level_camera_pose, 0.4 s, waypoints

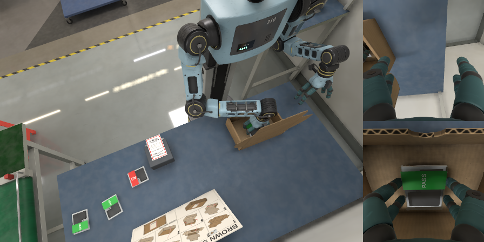R 314 982 377, 0 100 0, 93 0 35, 71, tips 19 -43 131, 19 45 131, -19 45 131, -19 -42 131. L 561 844 472, 7 96 -26, 98 -1 21, 112, tips 19 66 132, 19 -66 131, -19 -66 131, -19 66 131. Base. Camera 1811, -6 92 40, 100 7 0
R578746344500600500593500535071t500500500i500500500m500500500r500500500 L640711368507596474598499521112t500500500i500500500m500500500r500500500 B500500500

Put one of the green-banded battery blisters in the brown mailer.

R578748344500600500593500536062t500502500i500497500m500497500r500504500
